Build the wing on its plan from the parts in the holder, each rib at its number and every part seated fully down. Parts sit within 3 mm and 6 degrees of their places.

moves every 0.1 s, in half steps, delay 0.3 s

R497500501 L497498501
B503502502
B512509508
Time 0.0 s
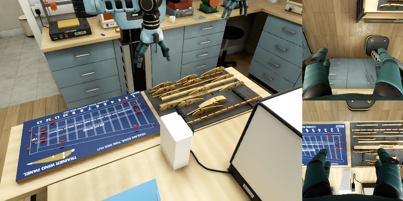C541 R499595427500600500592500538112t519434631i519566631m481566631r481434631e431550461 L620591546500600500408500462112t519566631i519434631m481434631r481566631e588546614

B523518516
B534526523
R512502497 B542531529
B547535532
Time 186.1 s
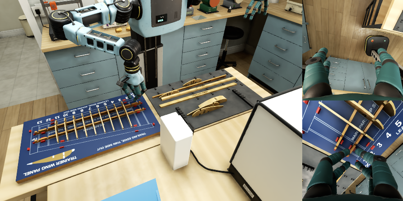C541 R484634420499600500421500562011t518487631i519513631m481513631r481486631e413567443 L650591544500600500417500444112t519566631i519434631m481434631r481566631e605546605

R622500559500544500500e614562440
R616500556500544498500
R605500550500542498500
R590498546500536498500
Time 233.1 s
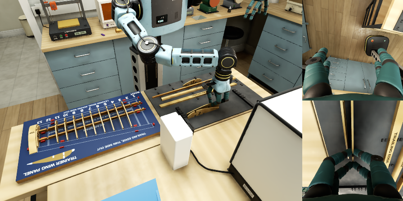C541 R570643413500600500465500594000t519494630i519508631m481505630r481495630e496588434 L650591544500600500417500444112t519566631i519434631m481434631r481566631e605546605

R498450500i500471481m500474483
R498444502r500527482
R489444502500492500500t500519490i500470480m500473482r500528481
R473450502500482500500t500519489m500473481
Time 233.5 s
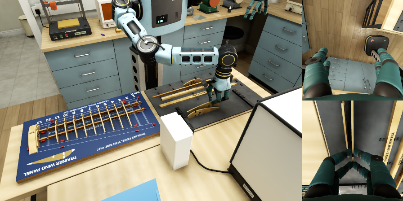C541 R570640413500600499465500594000t519494630i519507631m481505630r481495630e495587433 L650591544500600500417500444112t519566631i519434631m481434631r481566631e605546605

R453462504500470500500i500469479m500472481r500529480
R430478504500462500500t500520488i500468478m500472480r500529479
R414490506502456500500
R401498508502452500500
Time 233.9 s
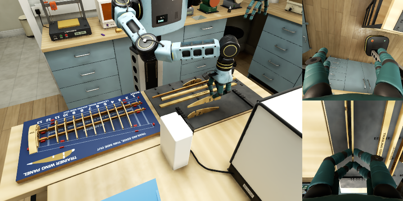C541 R568630413500600499459501591000t519494630i519507631m481505630r481495630e492585431 L650591544499600500417500444112t519566631i519434631m481434631r481566631e605546605

R395500507502452500500
R393502508502452502500
R393500508502452502500
R393500508502452502500
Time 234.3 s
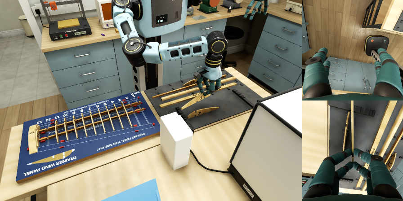C541 R554628414501600499437501578000t519494630i519507631m481505630r481495630e476587426 L650591544499600500417500444112t519566631i519434631m481434631r481566631e605546605

R393500508502450502500
R391502508502450502500
R391500508502452502500
R393500508502452502500
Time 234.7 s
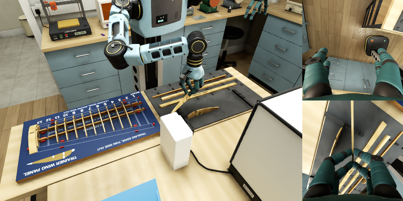C541 R538628415501600499420501560000t519494630i519507631m481505630r481495630e463587425 L650591544499600500417500444112t519566631i519434631m481434631r481566631e605546605

R393500508502452500500
R393502508502452500500
R393502508502452500500
R393500508500452502500
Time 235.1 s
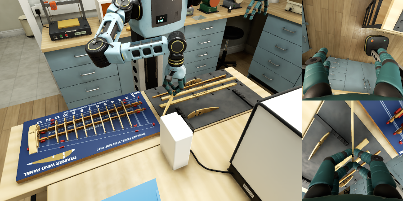C541 R518628417500600500405500532000t519494630i519507631m481505630r481495630e441583428 L650591544499600500417500444112t519566631i519434631m481434631r481566631e605546605

R397500507500452502500
R403500508502452502500
R416498506502452502500
R428498506502452500500
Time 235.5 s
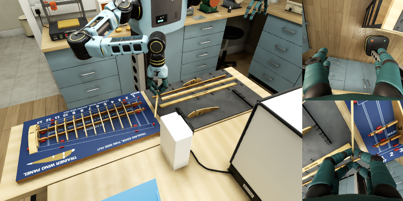C541 R502628418501600500400501507000t519494630i519507631m481505630r481495630e427578433 L650591544499600500417500444112t519566631i519434631m481434631r481566631e605546605

R440504504500456500500
R453516504500464500500
R465526504500474502500
R477532502
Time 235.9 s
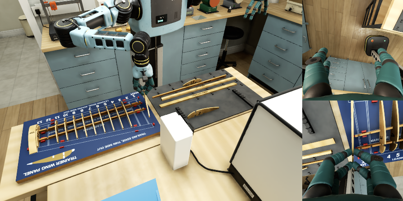C541 R487628419500600500402500478000t519494630i519507631m481505630r481495630e415569441 L650591544500600500417500444112t519566631i519434631m481434631r481566631e605546605

R486530502
R492522501
R496512501
hold
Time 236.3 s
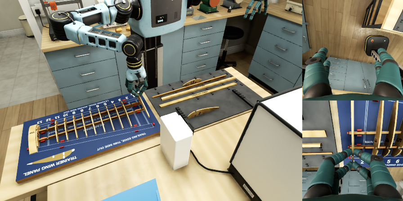C541 R481632419499600500408499461000t519494630i519507631m481505630r481495630e410565446 L650591544500600500417500444112t519566631i519434631m481434631r481566631e605546605

hold
hold
Rt500519489i500468477
hold
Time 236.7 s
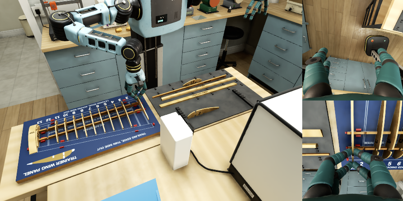C541 R480635419499600500408499461000t519494630i519507631m481505630r481495630e410565446 L650591544500600500417500444112t519566631i519434631m481434631r481566631e605546605

hold
hold
hold
R500500502
hold
hold
R500500502
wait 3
R498502502
R498506502498500498500
R497508504496500497500
R497510504
R498512502
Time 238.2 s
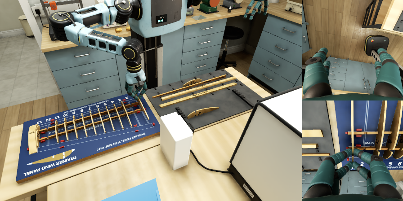C541 R480635419499600500408499461000t519494630i519507631m481505630r481495630e410565446 L650591544500600500417500444112t519566631i519434631m481434631r481566631e605546605

R498512500
R500512500
R498512502
R498512502
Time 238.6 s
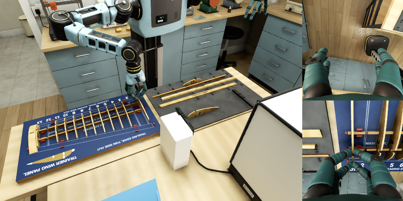C541 R480637419500600499408500461000t519494630i519507631m481505630r481495630e410565446 L650591544500600500417500444112t519566631i519434631m481434631r481566631e605546605

R498516502
R498500500
hold
R498500500
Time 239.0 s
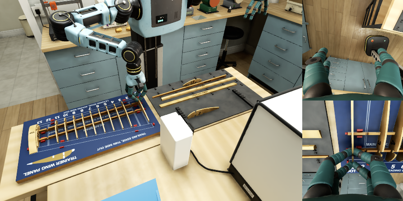C541 R480638419500600498408500461000t519494630i519507630m481505630r481495630e410565446 L650591544500600500417500444112t519566631i519434631m481434631r481566631e605546605

hold
hold
hold
R498496502
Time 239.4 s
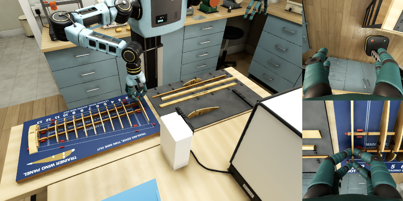C541 R480638419500600498408500461000t519494630i519507630m481505630r481495630e410565446 L650591544500600500417500444112t519566631i519434631m481434631r481566631e605546605

R498492502
R498486502
R498482502
hold
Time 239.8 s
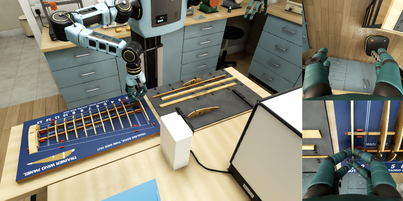C541 R480638419500600499408500461000t519494630i519507630m481505630r481495630e410565446 L650591544500600500417500444112t519566631i519434631m481434631r481566631e605546605

hold
hold
hold
hold
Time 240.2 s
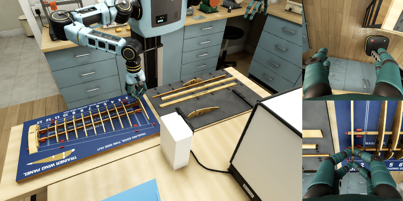C541 R480635419500600499408500461000t519494630i519507630m481505630r481495630e410564446 L650591544500600500417500444112t519566631i519434631m481434631r481566631e605546605

R498502502
R498506502502500500500
R498510502
R500512502
R500514502
R500514502
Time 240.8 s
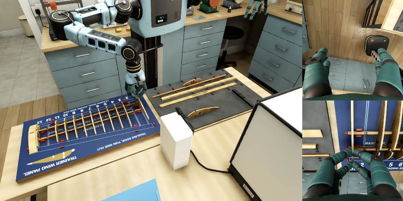C541 R480636419500600499408500461000t519494630i519507630m481505630r481495630e410565446 L650591544500600500417500444112t519566631i519434631m481434631r481566631e605546605

R498514502t500519490i501468477
R498512502
R498510500
hold
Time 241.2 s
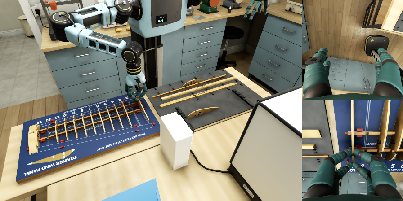C541 R480638419500600500408500461000t519494630i519507630m481505630r481495630e410566446 L650591544500600500417500444112t519566631i519434631m481434631r481566631e605546605

hold
hold
R498502502t500510495i500482490m500485491r500516491
Rt499500500i500501500m500499500r500499500
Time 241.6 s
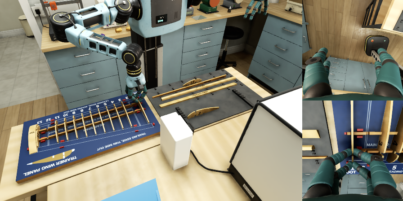C541 R480640419500600500408500461000t519493630i519507630m481505630r481495630e411566445 L650591544500600500417500444112t519566631i519434631m481434631r481566631e605546605

Rt500498500i500502500m500502500r500498500
Rt500496500i500504500m500505500r500495500
Rt500496500r500496500
Rm500504500
Rm500503501r500496501
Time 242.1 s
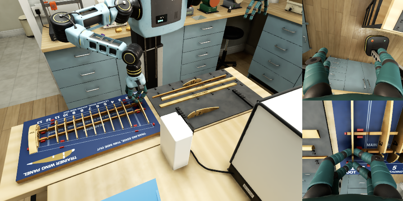C541 R480640419500600500408500461001t518492630i519509631m481506630r481494630e411566445 L650591544500600500417500444112t519566631i519434631m481434631r481566631e605546605

Rt500499500i500502500m500503501
Rt500499500m500503501r500497500
Rm500503501r500497501
R500494502t500499501
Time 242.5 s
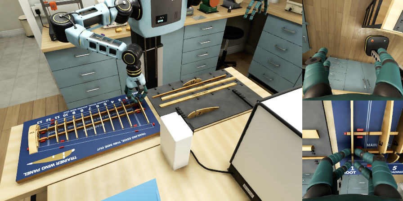C541 R480640419500600500408500461008t518488630i519512630m481511630r481489631e411566445 L650591544500600500417500444112t519566631i519434631m481434631r481566631e605546605

R500486502
R498476502r500499500
R498466502i500501501
R504466499500496500500
R517478497500484500500
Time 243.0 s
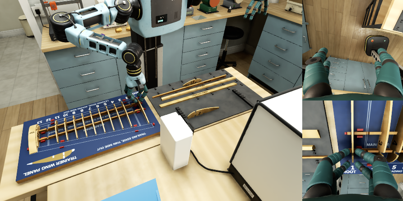C541 R480639419500600500408500461011t518487631i519513631m481513631r481486631e411566445 L650591544500600500417500444112t519566631i519434631m481434631r481566631e605546605

R532490491500472500500
R547498488500462500500
R560500484500456500500
R568500481500454500500
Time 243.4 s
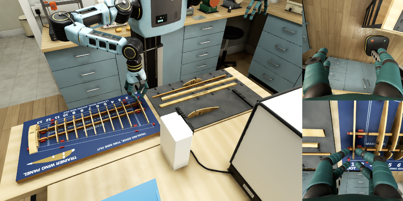C541 R483634419500600500411500454012t518486631i519514631m481513631r481486631e412567444 L650591544500600500417500444112t519566631i519434631m481434631r481566631e605546605

R572498480500454500500
R574498480500454500500
R576498480498454500500
R576500480498454498500
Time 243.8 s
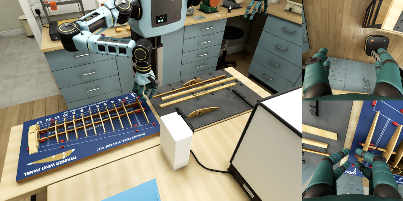C541 R492634416500600500424500435012t518486631i519514631m481513631r481486631e418573439 L650591544500600500417500444112t519566631i519434631m481434631r481566631e605546605

R576500480498454498500
R574500480500452500500
R575498478500452500500
R575498478500454500500
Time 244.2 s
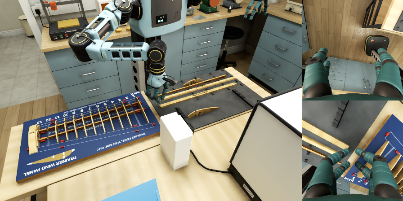C541 R506634412500600500444500417012t518486631i519514631m481513631r481486631e430581432 L650591544500600500417500444112t519566631i519434631m481434631r481566631e605546605

R577498478498454498500
R574498480498454498500
R574500480498452498500
R574500480498452498500
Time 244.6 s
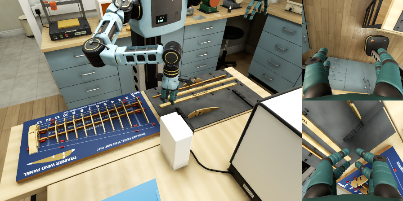C541 R519634408499600501470500405012t518486631i519514631m481513631r481486631e443585427 L650591544500600500417500444112t519566631i519434631m481434631r481566631e605546605

R572498480498454500500
R568498481498454500500
R560498484498454500500
R549498486500454498500
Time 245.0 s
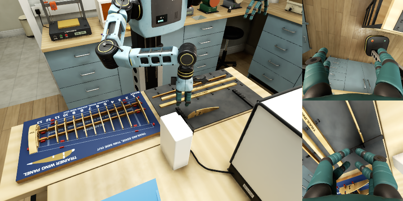C541 R532634405500600501498501400012t518486631i519514631m481513631r481486631e457586425 L650591544500600500417500444112t519566631i519434631m481434631r481566631e605546605

R538506488500458498500
R530518491500464498500
R521522493498476498500
R515520496
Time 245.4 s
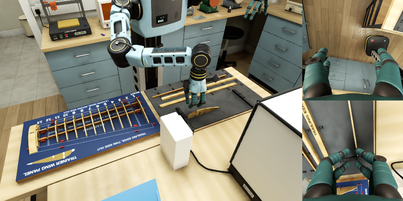C541 R543634402499600501525501403012t518486631i519514631m481513631r481486631e469585424 L650591544500600500417500444112t519566631i519434631m481434631r481566631e605546605

R506514499498496500500
hold
hold
hold
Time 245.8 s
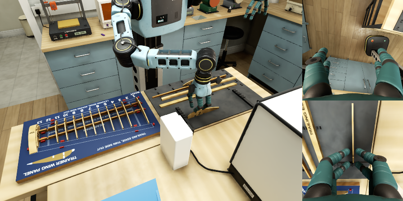C541 R547638400500600500538500407012t518486631i519514631m481513631r481486631e474585425 L650591544500600500417500444112t519566631i519434631m481434631r481566631e605546605

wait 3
R496508499
R496516499500498500500
R496526499
R496530499
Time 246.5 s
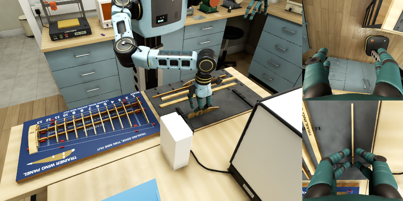C541 R547638400500600500538500407012t518486631i519514631m481513631r481486631e474585425 L650591544500600500417500444112t519566631i519434631m481434631r481566631e605546605

R496528499
R496524501
hold
hold
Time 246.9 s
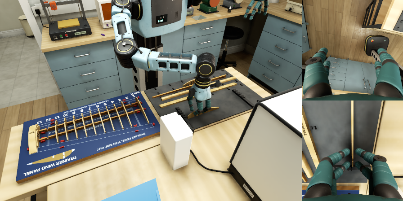C541 R547643400499600500539500408012t518486631i519514631m481513631r481486631e475586425 L650591544500600500417500444112t519566631i519434631m481434631r481566631e605546605

R498500500
hold
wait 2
Rt500506500i500494500m500495500r500505500
hold
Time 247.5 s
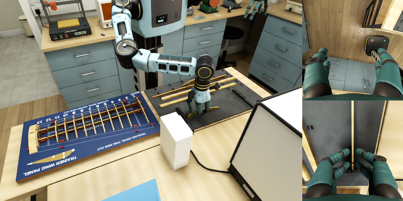C541 R547645400499600500539500408012t518486631i519514631m481513631r481486631e475587426 L650591544500600500417500444112t519566631i519434631m481434631r481566631e605546605

Rt500506500i500494500m500495500r500505500
Rt500505500i500494500m500495500r500505500
Rt500501499i500499499m500495500r500505500
Rt500504498i500495497m500496498r500504498
Rt500509496i500487494m500490495r500511495
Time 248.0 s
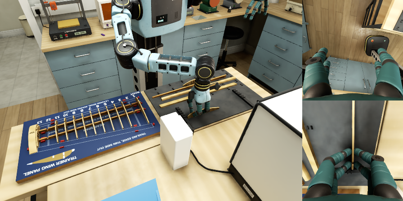C541 R547645400500600500539500408002t518492632i519510632m481509631r481490631e475587426 L650591544500600500417500444112t519566631i519434631m481434631r481566631e605546605

Rt500513494i500480490m500483490r500517490
R498496502t500513493i500479489m500481489r500519489
R498488502m500482490r500518490
R496476499
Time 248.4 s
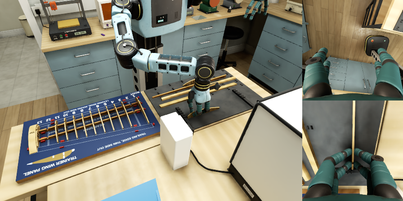C541 R547645400499600500539500408000t518493631i519509631m481508631r481492631e475587426 L650591544500600500417500444112t519566631i519434631m481434631r481566631e605546605

R496464499
R496456501
R498450502
R491448503500506500500
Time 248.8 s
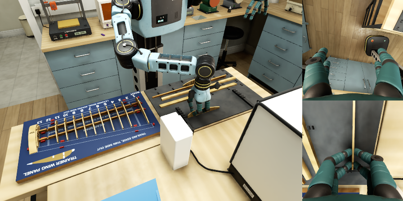C541 R547643400500600500539500408000t518494631i519508631m481507631r481493631e474587426 L650591544500600500417500444112t519566631i519434631m481434631r481566631e605546605

R479452505500516500500
R462464508500528500500
R444480509500538498500
R429492510502544500500
